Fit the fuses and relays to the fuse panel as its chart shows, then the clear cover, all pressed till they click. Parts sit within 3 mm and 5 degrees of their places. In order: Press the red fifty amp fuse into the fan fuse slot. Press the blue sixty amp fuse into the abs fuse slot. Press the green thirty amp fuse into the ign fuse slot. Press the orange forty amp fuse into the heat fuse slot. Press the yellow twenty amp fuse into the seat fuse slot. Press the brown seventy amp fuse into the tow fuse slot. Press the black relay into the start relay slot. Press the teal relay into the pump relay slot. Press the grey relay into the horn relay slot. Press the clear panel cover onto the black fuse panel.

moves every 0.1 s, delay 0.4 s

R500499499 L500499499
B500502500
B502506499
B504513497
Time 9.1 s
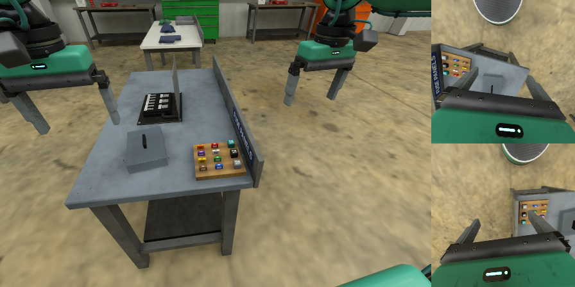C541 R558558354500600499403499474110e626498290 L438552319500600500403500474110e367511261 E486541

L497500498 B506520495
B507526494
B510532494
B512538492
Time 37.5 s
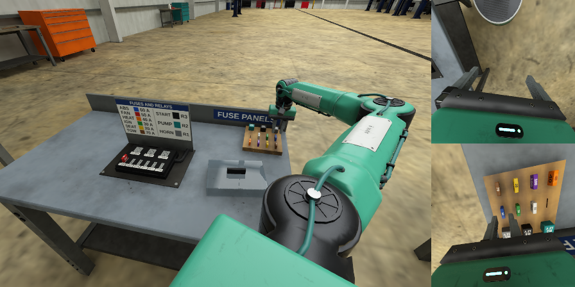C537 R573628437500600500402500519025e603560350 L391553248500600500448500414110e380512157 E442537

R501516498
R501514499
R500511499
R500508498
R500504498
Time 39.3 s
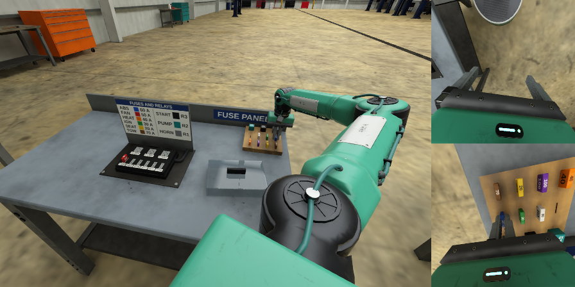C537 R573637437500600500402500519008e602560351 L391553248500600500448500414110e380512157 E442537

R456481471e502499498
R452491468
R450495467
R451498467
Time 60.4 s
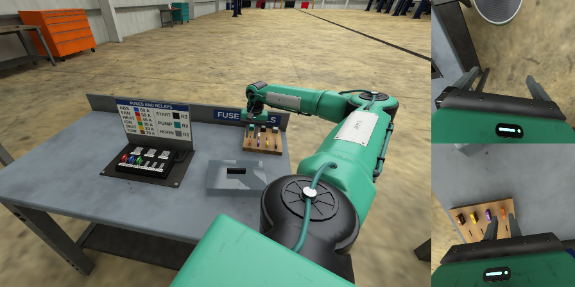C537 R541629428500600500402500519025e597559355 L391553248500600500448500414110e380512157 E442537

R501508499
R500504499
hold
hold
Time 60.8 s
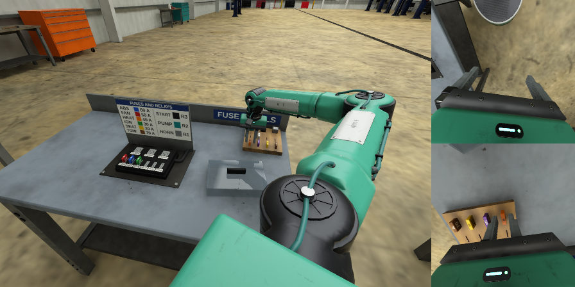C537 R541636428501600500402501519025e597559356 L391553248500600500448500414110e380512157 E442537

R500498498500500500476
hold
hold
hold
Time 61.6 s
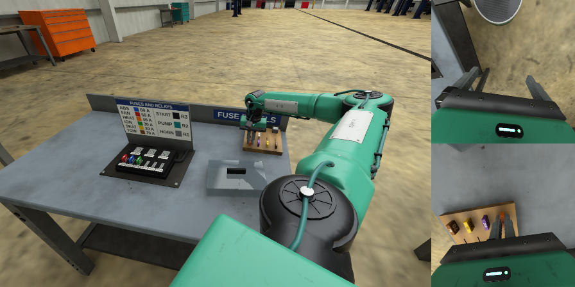C537 R541638428501600500402501519008e596559356 L391553248500600500448500414110e380512157 E442537

R492461490e505503496
R483459482
R471466474
R464478467
R460489464
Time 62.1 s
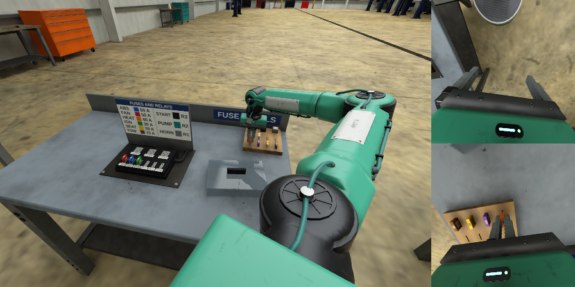C537 R541633428500600500402500519008e597558355 L391553248500600500448500414110e380512156 E442537

R459494462
R459497462
R460499462
R458499464
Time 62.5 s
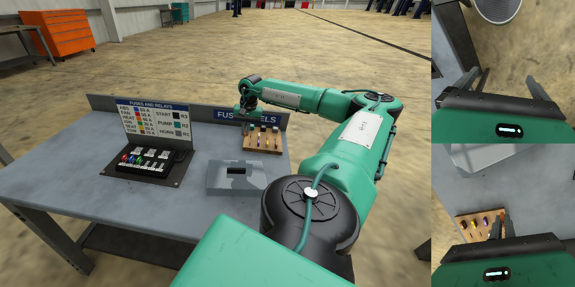C537 R530619418501600500402501519008e598559354 L391553248500600500448500414110e380512157 E442537

R456499467
R453499471
R451499475
R449498480
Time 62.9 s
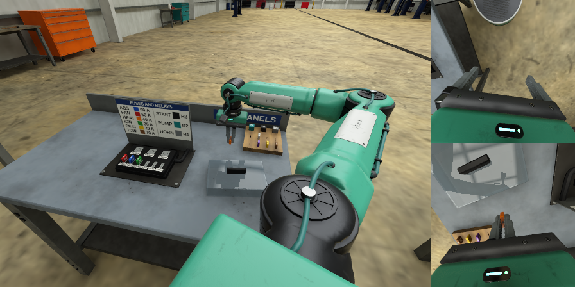C537 R513618403501600500402501519008e595558357 L391553248500600500448500414110e380512157 E442537

R448498485
R447499491e452505524
R446499496e450503522
R445498499e445502520
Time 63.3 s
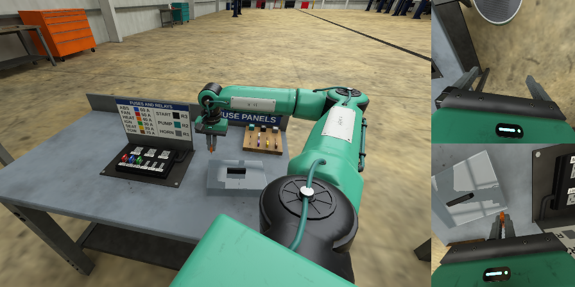C537 R497618392501600500402501519008e584560366 L391553248500600500448500414110e380512157 E442537

R446499501
R446498502
R446499502
R447502501
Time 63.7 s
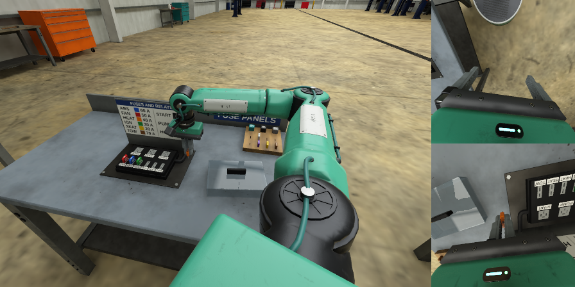C537 R475619387501600500402501519008e564563375 L391554248500600500448500414110e380512157 E442537

R450506501
R461511501
R475515500
R489515500
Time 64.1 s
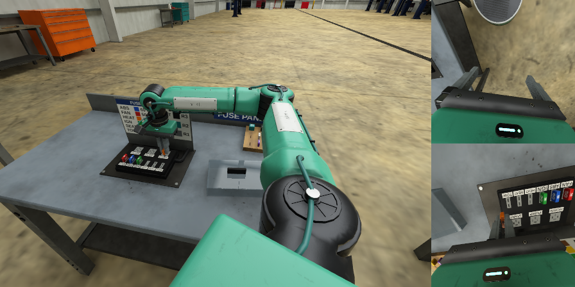C537 R449618387501600500402501519008e542564380 L392553248500600500448500414110e381512157 E442537

R497513499
R501510499
R501507499
R501503499
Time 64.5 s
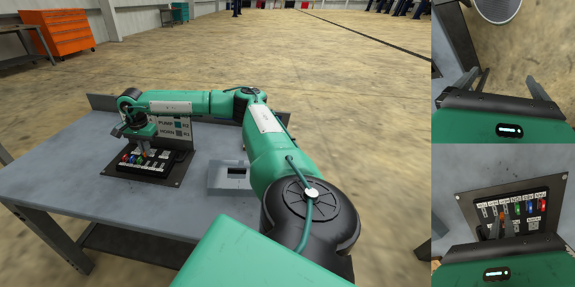C537 R433623388501600500402501519008e526566380 L392553248500600500448500414110e381512157 E442537

R500500499
hold
hold
R500502499
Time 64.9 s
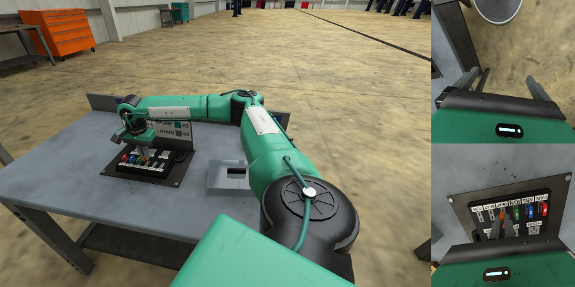C537 R431628388501600500402501519008e525568380 L392553248500600500448500414110e381512157 E442537

R500505499
R500508499
R500509499
R501510499e497500500
R501512499
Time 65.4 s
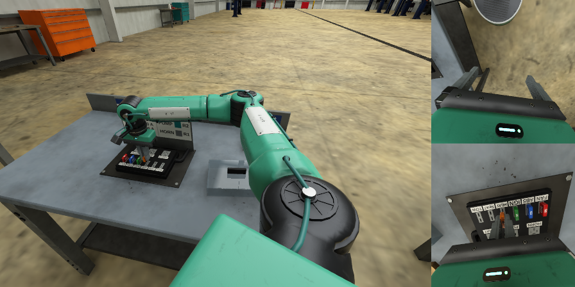C537 R431629388501600500402501519008e525568380 L392553248500600500448500414110e381512157 E442537

R501513499
R501516499
R501514499
R501513499
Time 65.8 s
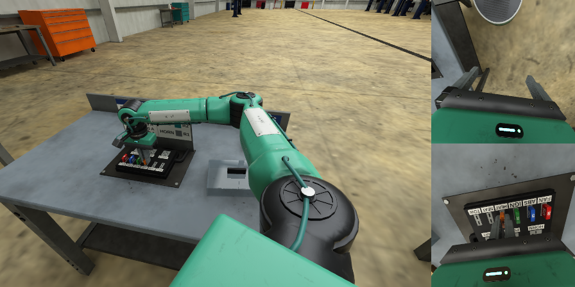C537 R431632388500600500402500519008e524569380 L392553248500600501448500414110e381512157 E442537

hold
hold
R501506499
R501500499500500500511
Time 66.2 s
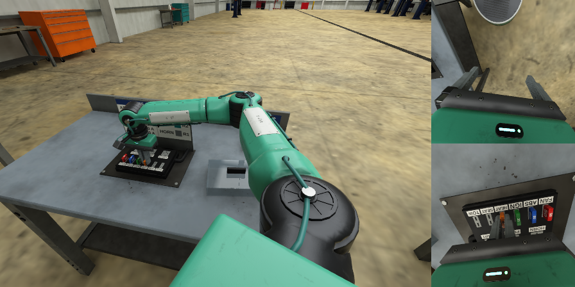C537 R431634389500600500402500519008e523569381 L391553248500600501448501414110e380512158 E442537

R501499499
hold
hold
R501494498
R501485499
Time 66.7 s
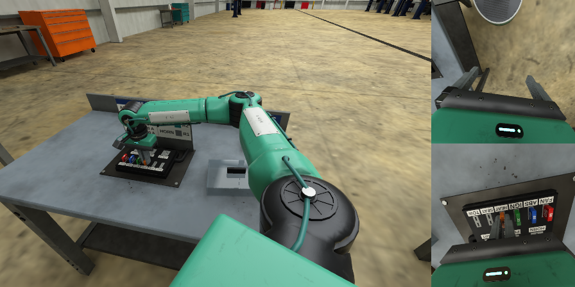C537 R431633388501600500402501519016e524569381 L391553248500600500448500414110e381512157 E442537

R505475499
R521471498
R540475496
R552483496
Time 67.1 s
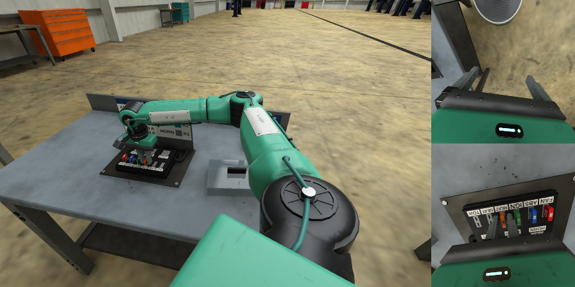C537 R431633388500600500402500519019e524569380 L392552248500600501448500414110e381512157 E442537

R556491496
R555497496
R555499496
R555499496
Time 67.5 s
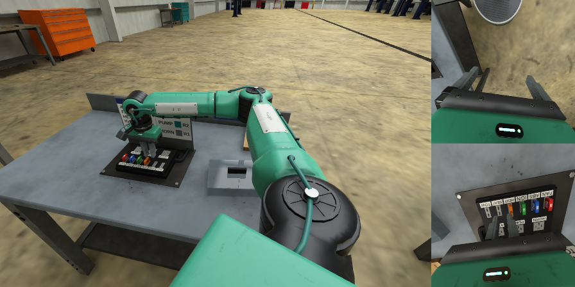C537 R440623387500600500402500519019e534565381 L392553248500600500448500414110e381512157 E442537

R556499497
R556499500
R555499503500500499503
R554499507
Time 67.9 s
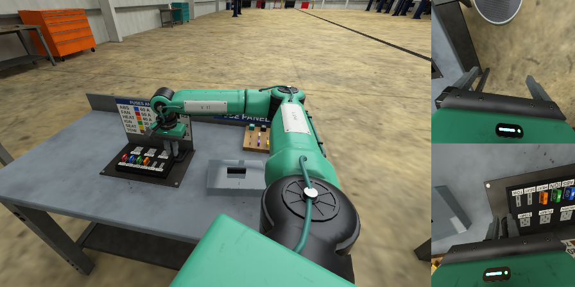C537 R462621387500600500402500519019e555564378 L392553248500600500448500414110e381512157 E442537

R554500510
R553500514
R552499518500500500503
R551498522e528497477
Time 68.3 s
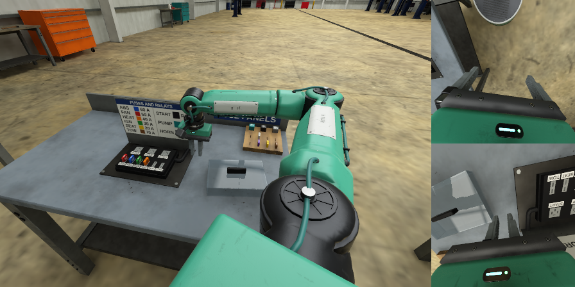C537 R485621387500600500402500519022e577561370 L391553248500600500448500414110e381512157 E442537

R550499524e524500479
R548499526
R548499526
R548499526
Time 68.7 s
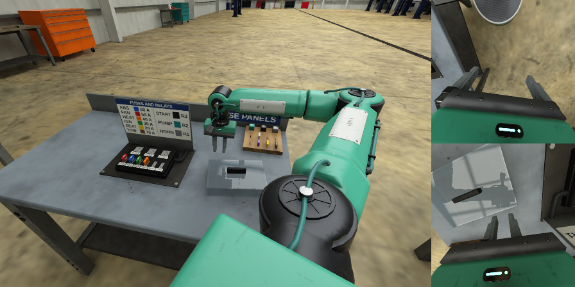C537 R507621394500600500402500519025e593558359 L391553248500600500448500414110e381512157 E442537

R548499526e511500488
R549500527
R548501527
R547505526
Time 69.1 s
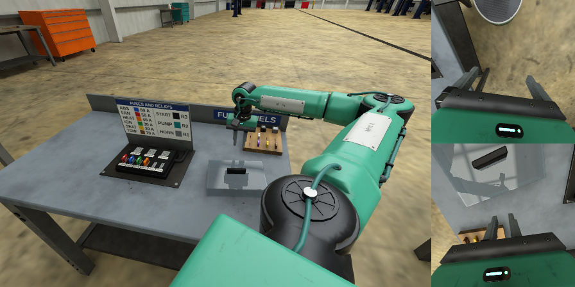C537 R525621404500600500402500519025e603558350 L391553248500600500448500414110e380512157 E442537

R544509524e501501499
R531514516e500502500
R516517507e498504503
R505512502e497501504
